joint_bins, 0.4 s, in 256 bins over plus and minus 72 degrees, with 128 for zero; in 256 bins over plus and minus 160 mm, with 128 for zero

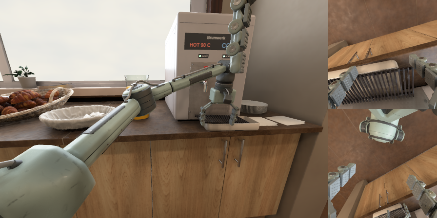R joints 154 14 -99 86 -28 102 -107, 332 31 256, 0 0 -100, 0 100 0, 116. L joints 103 27 -82 60 86 -105 73, 695 212 39, 11 8 -99, -66 75 -1, 116. Torso joints 196. Camera 140 59 255, 75 61 -26, 63 -77 0

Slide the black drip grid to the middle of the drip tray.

128 128 128 128 128 128 128 255 131 141 123 155 115 138 141 255 128
